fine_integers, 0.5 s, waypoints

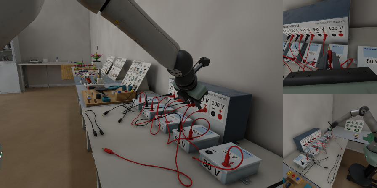R 758 -114 188, 70 21 -69, 7 -97 -22, 13. Base. Camera 236 -508 375, 55 80 -25, 83 -56 3
75781,-11442,18763,-26860,245,-11034,1263,0,0,0

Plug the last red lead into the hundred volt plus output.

82329,-14045,13225,-27211,3818,-11287,0,-7,2,-1
